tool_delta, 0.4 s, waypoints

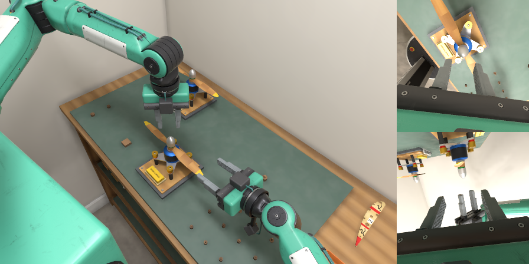R 43 586 396, -66 20 72, -74 0 -67, 62. L -73 544 523, 0 100 0, 100 0 6, 38. Base. Camera 769, 1 74 67, 100 -1 0

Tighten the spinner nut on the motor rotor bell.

R500500500 L500501477500500500500 B500500500
